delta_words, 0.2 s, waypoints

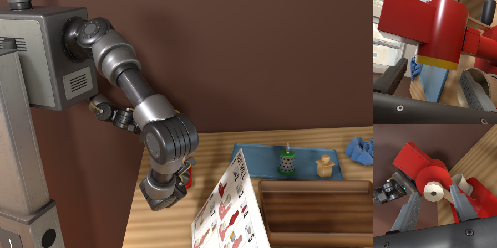R -75 626 1161, -1 1 100, 81 58 0, 48. L -87 621 1308, 88 24 -42, -26 96 0, 84. Base. Camera 769, -2 40 92, 100 4 0

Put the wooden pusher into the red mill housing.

R up 5 near 34 tipaway 0 L left 33 up 8 away 15 tipaway 0 B500500500
